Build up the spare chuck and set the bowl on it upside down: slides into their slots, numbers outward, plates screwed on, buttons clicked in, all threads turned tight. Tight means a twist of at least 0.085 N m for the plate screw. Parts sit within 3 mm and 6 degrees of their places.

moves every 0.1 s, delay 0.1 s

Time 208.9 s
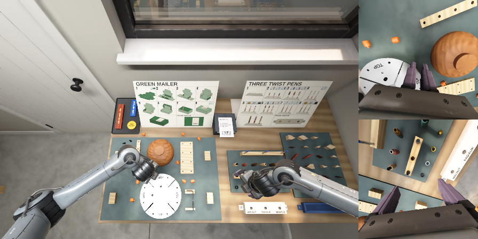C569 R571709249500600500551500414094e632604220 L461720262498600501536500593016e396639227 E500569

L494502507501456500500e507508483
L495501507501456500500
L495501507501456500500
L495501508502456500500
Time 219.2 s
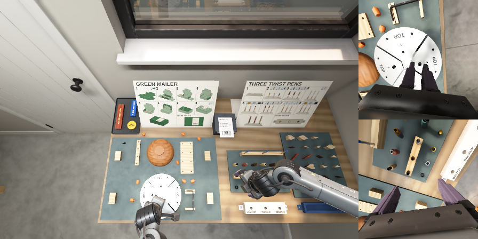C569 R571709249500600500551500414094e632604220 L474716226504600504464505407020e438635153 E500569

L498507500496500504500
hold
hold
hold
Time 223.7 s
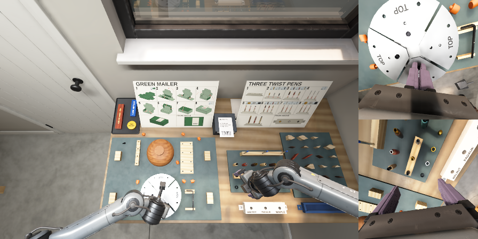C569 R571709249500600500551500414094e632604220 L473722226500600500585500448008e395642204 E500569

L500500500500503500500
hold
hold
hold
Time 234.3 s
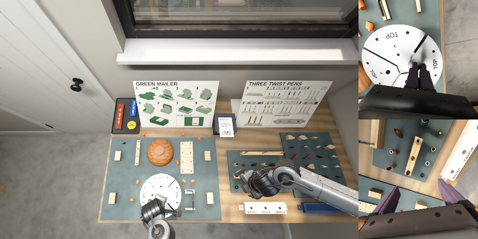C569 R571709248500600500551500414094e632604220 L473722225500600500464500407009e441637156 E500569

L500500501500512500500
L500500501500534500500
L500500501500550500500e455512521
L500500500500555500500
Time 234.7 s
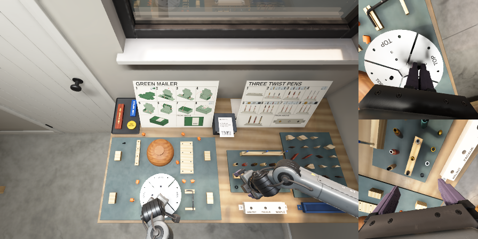C569 R571709248500600500551500414094e632604220 L473722225500600500427500431009e430640161 E500569

L500500500500555500500
L500500500500555500500
L500500500500555500500
L500500500500555500500
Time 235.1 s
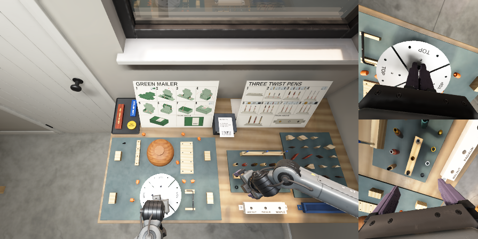C569 R571709249500600500551500414094e632604220 L473722225500600500400500508009e413642171 E500569

L500500500500555500500
L500500500500555500500
L500500500500555500500
L500500500500554500500
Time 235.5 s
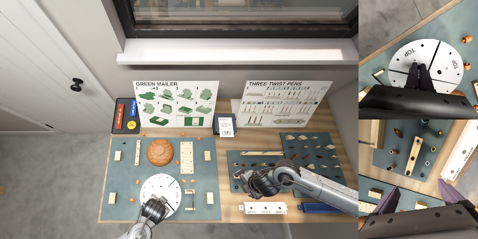C569 R571709249500600500551500414094e632604220 L473722225500600500439500579009e403641178 E500569

L500500501500554500500
L500500501500555500500
L500500501500555500500
L500500501500554500500
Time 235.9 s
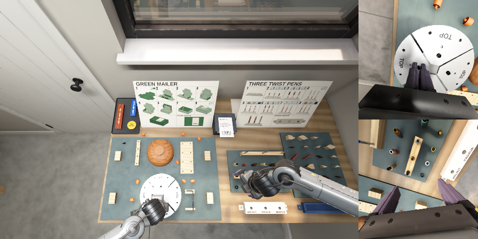C569 R571709248500600500551500414094e632604220 L473722225500600500518500598009e398641183 E500569

L500500501500554500500
L500500501500554500500
L500500501500554499500
L500500501500554499500
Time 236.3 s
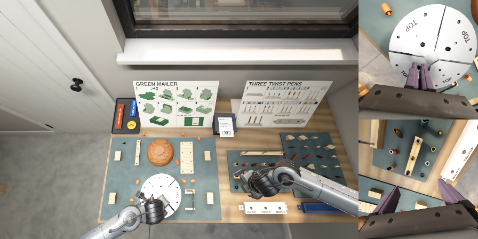C569 R571709248500600500551500414094e632604220 L473722225500600500585500553009e396641189 E500569

L500500501500554500500
L500500501501555500500e498501524
L501500501500552500500
L500500501500547500500
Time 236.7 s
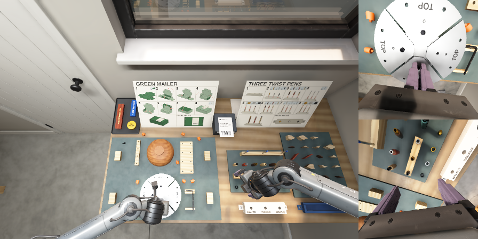C569 R571709249500600500551500414094e632604220 L473722225500600500597500474009e395642199 E500569

L500500501500534500512
L500500501500516500500
hold
hold
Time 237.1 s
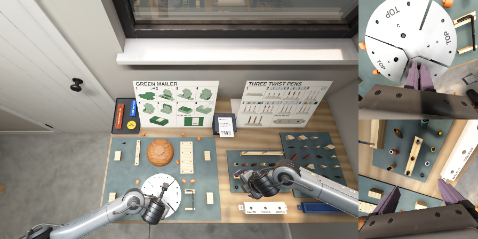C569 R571709248500600500551500414094e632604220 L473722226500600499583500445020e395642204 E500569

L501500500
hold
L501500500500487500500
L501500500500465500500
L501500499500450500500
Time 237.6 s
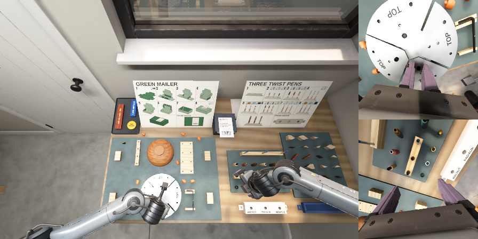C569 R571709249500600500551500414094e632604220 L473722226500600500591500459021e396642200 E500569

L500500499501446500500
L500500500501446500500
L499500501500446500500
L500499500500446500500
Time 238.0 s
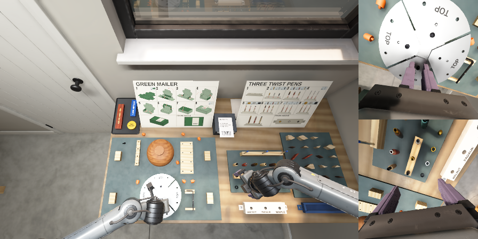C569 R571709249500600500551500414094e632604220 L473722226500600500592500538021e396641190 E500569

L500499500500445500500
L500500501501446500500
L500500500501446500500
L500500501500446500500
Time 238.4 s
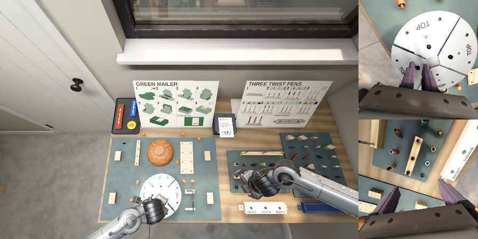C569 R571709248500600500551500414094e632604220 L473722226500600500534500594021e397641184 E500569

L500500500500446500500e512501485
L500500500500446501500
L500500500500445500500
L500500501500445500500
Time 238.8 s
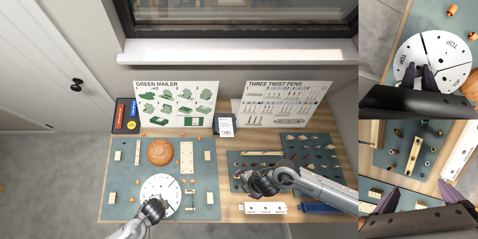C569 R571709248500600500551500414094e632604220 L473722225500600500453500588021e403641176 E500569

L500500500500446501500
L500500501500446501500
L500500500500446500500
L500501499500446500500
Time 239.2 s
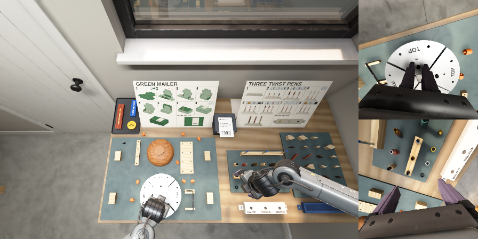C569 R571709249500600500551500414094e632604220 L473722226500600500403500523021e412642170 E500569

L500501500500446501500
L500500501500446501500
L500500501501446501500
L500500499500449500500
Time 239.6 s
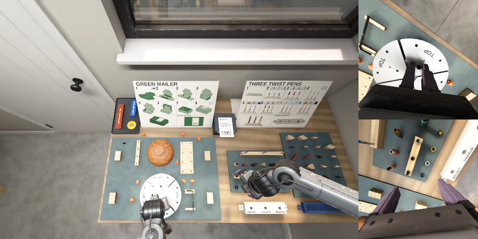C569 R571709249500600500551500414094e632604220 L474722226500600500417500444021e429641162 E500569

L499500500500453500500
L499500500500466501500
L500500500500485501500
hold
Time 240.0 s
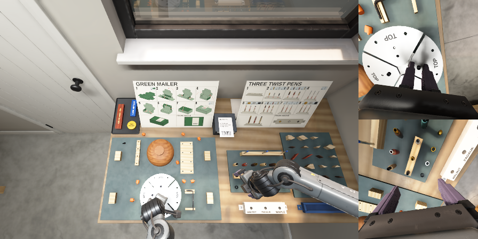C569 R571709249500600500551500414094e632604220 L473722225500600499464499407021e442637156 E500569

hold
hold
L500500500500500500480
hold
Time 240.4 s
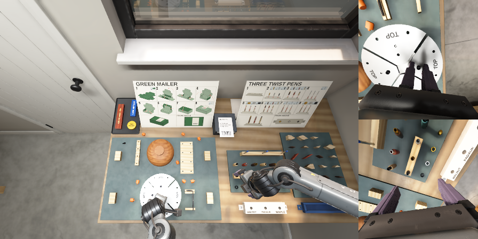C569 R571709249500600500551500414094e632604220 L473722225500600499464499407021e442637156 E500569

hold
hold
hold
hold
L500500501500513500500
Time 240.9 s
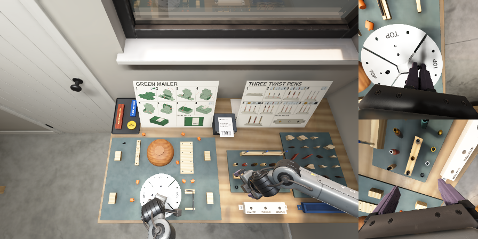C569 R571709248500600500551500414094e632604220 L473722225500600499464499407009e442637156 E500569

L501500501500535500500
L500500501500550500500e454511518
L500500500500554499500
L500500500500555499500
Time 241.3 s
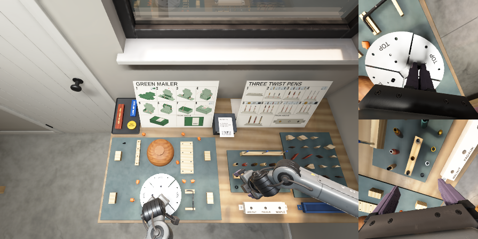C569 R571709249500600500551500414094e632604220 L473722226499600500421499439009e426641163 E500569

L500500500500555500500
L500500500500555500500
L500500500500554500500
L500500500500554500500
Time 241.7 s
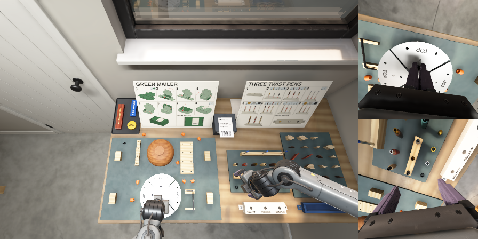C569 R571710248500600500551500414094e632605220 L473723225500600500402500518008e410642172 E500569

L500500501500555500500
L500500500500555500500
L500500500500555499500
L500500501500554499500
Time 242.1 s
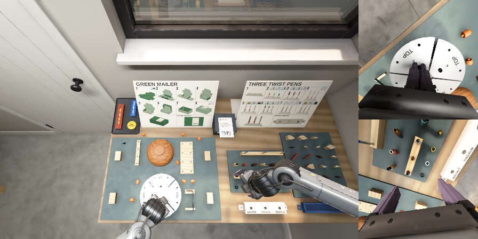C569 R571710249500600500551500414094e632605220 L473723225500600500448499585008e401641179 E500569

L500500501500554500500
L500501501500554500500
L500500501500554500500
L500500501501554500500
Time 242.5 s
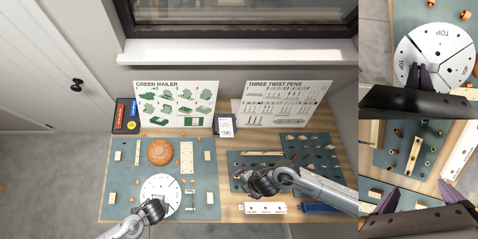C569 R571710248500600500551500414094e632605220 L473723225500600500528500596008e397641184 E500569

L500500501500554500500
L500500501500554500500e497502514
L500500501500554500500
L500500501500554500500
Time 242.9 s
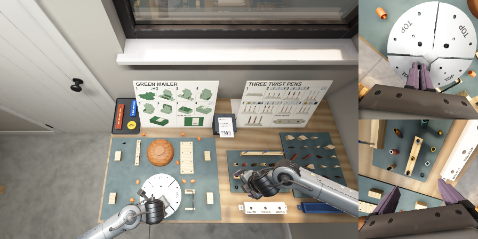C569 R571710248500600500551500414094e632605220 L473723225500600500590500544008e395642191 E500569

L500500501500554500500
L500501501500552499500
L500501501500548499500
L500501501500534500512
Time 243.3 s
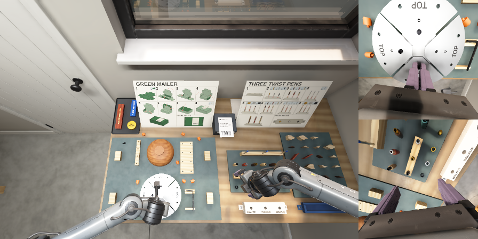C569 R571709248500600500551500414094e632604220 L473723225501600500594499465008e394642203 E500569

L501501501500515500500
L501501501500503500500
hold
hold
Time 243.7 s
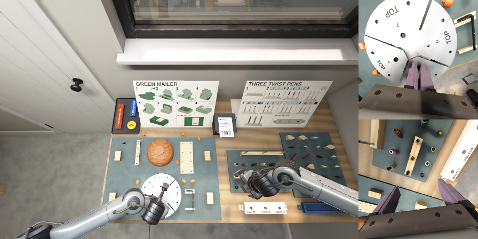C569 R571710249500600500551500414094e632605220 L473723226500600500583500445020e395642206 E500569

L501499500
L501499500500487500500
L501500500500465500500e500500477
L501500499500450500500
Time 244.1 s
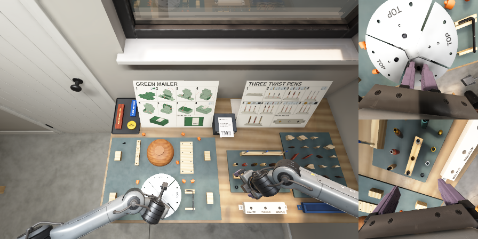C569 R571709249500600500551500414094e632604220 L473723226500600500591500458020e395642201 E500569

L500499499500446500500
L500499501501445500500
L499500501501445500500
L499500500500446500500
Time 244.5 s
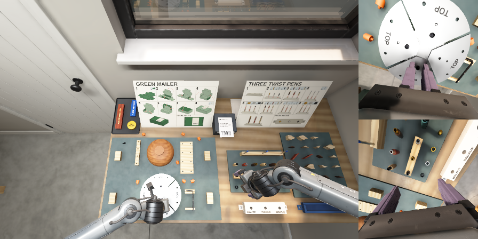C569 R571710249500600500551500414094e632604220 L474723226500600500592500539020e395641190 E500569

L500500500500446500500
L501500500500446500500
L500500501500446501500
L500500500500446501500
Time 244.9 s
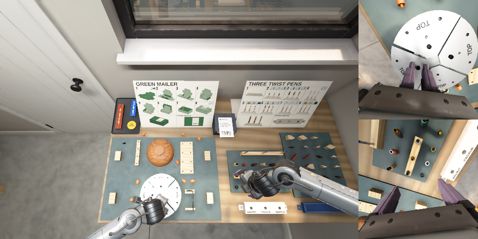C569 R571710249500600500551500414094e632604220 L473723226500600500533500594020e398641183 E500569

L500500500501446500500
L500500500501446500500
L500500501500446500500e515503486
L500500500500446500500
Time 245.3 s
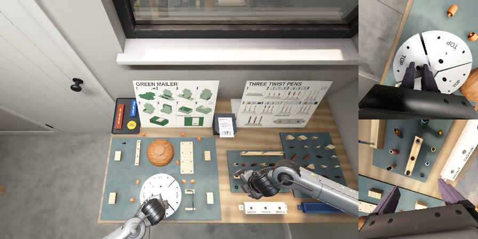C569 R571710249500600500551500414094e632605220 L473723226500600500453500588020e403641177 E500569

L500500500500445500500
L500500501500446501500
L500500500500446501500e526502486
L500500500500446500500
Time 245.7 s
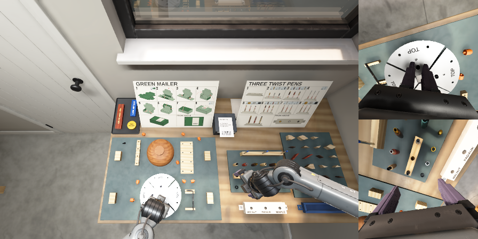C569 R571709249500600500551500414094e632604220 L474722226500600500403500524020e412642171 E500569

L500500500500446500500
L499500501500446501500
L500500501500446501500
L500501499500448500500e542491480
